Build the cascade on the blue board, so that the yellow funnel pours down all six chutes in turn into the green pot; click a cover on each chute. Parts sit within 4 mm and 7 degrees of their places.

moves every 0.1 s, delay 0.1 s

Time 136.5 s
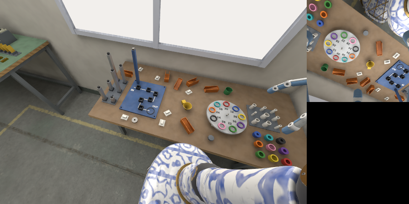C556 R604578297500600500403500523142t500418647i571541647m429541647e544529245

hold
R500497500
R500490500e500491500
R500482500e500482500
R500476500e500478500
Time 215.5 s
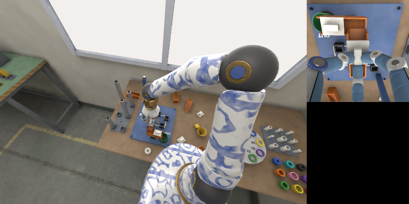C556 R497661329499600498428501569011t500486646i512507645m489506645e548542300

R500504500
R500504500501499499500
R500504500503499499500
R500505499505500499500
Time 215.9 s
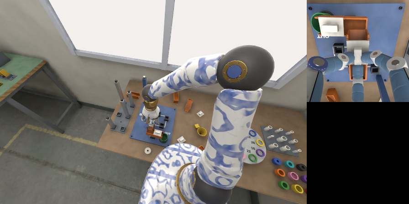C556 R497663329500600499428501569011t500486646i512507645m490506645e547543300

R500507499506501499500
R500509499506500499500i494495497m503499499
R500511500505500499500
R500513501i495496498m504497498
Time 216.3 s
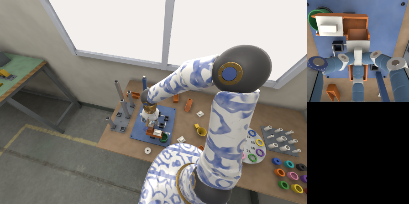C555 R497665329501600508427496569009t500487644i511508645m491506645e542541298

R501514502
R501514503
R501513504500500500500
R501508504499500500500
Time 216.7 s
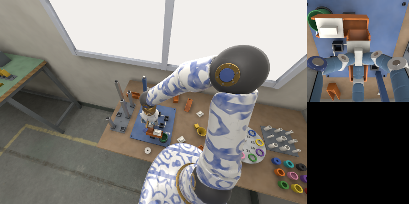C555 R496665329502600508428496569009t500487644i511508644m491506644e542541298

R501503504497500501500
R502499504495500501500
R501496503494500502500
R501494502495500502500
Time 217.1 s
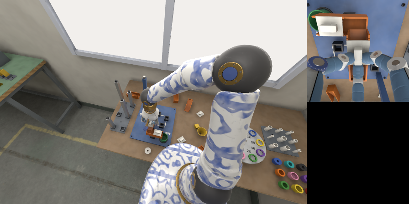C556 R497664329501600504427498569010t500487645i512508645m491506645e544542299

R500494500
R500497500499500500500
R500499500
hold
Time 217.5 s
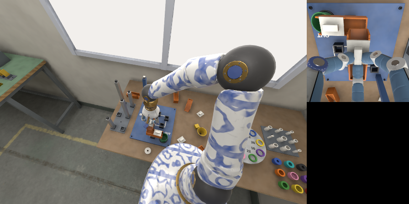C556 R497662329500600499427501569010t500486646i511507645m490506645e547542300

hold
R500502500
R500504500
hold
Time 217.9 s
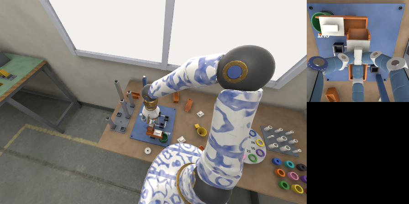C556 R497663329500600498427501569010t500486646i511507645m490506645e547543300

hold
R500500500
Rt500505498i495496497m504498498
hold
Rt500504498i496497498m503498498
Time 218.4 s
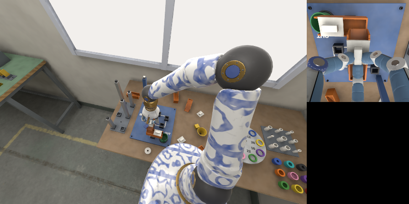C556 R497663329500600498427501569010t500486646i511508645m490506645e547543300

Rt500501499i499499499m501499499
Rt500499500i501500500m499500500
Rt500499500i501500500
Rt500498500i501501500m498501500
Rt500497500i502501500m498501500
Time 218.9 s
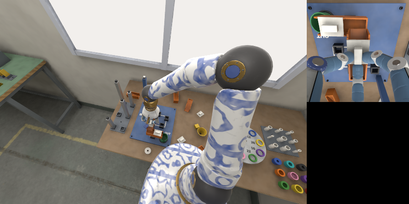C556 R497663329500600499427501569013t500485646i513509646m489506645e547543300

Rt500495500i505502500m494504500
Rt500492501i507503501m491505501
Ri506503501
Rm495503501
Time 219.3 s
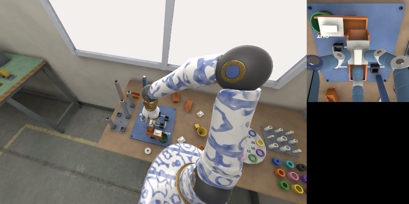C556 R497663329500600499427501569029t500477647i519511646m481511646e547543300

Ri503501500m497502501
Rt500499500
R500498500
R500489500
R499479500500499500500
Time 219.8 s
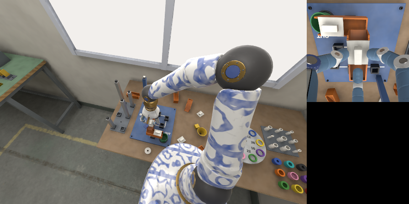C556 R497663329500600498427501569034t500475647i522512646m479512647e547543300

R494475500500497500500
R487477500500495500500
R476480502500494500500
R467484503500493500500e491507510
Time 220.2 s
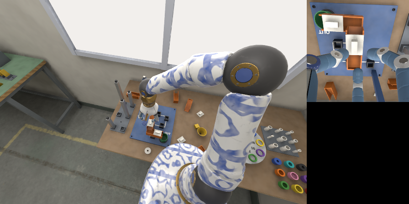C556 R493652329500600499424501565034t500475647i522512646m479512647e547540295

R457490504500491500500
R451494504500490500500
R446498504500489500500
R447501504501489501500
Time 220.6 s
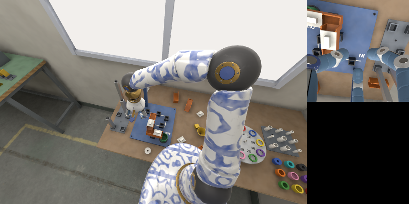C556 R476648330500600499417501555034t500475647i522512646m479512647e540544302

R447503504501489501500
R447503504501490501500
R447506504501490500500
R450508504501490500500
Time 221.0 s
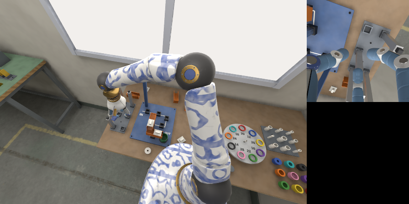C556 R450649332500600499408501539034t500475647i522512646m479512647e520557312

R457511503501491501500
R465513503501492501500e474525506
R476514502501494501500e481521506
R486515502501495501500
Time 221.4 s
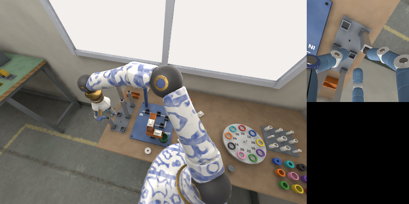C556 R434653333501600499404501528034t500475647i522512646m479512647e509567314

R494510501
hold
hold
hold
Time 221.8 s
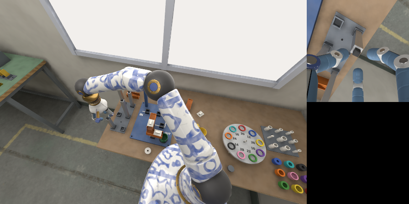C556 R430658333500600500403500524034t500475647i522512646m479512647e506571315

hold
R502504500
R503508500
R502513500
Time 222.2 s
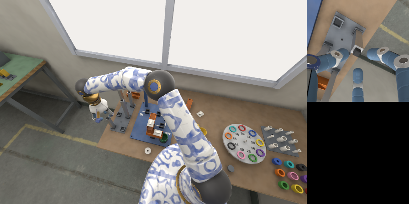C556 R431659333500600500403500524034t500475647i522512646m479512647e506571315

R500517500
R500519500
R500517500
R501514500
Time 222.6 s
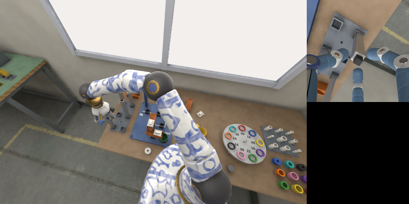C556 R431665333500600500403500524034t500475647i522512646m479512647e505574316

R500511500
R500506500500499501500
hold
R500499500500500500500
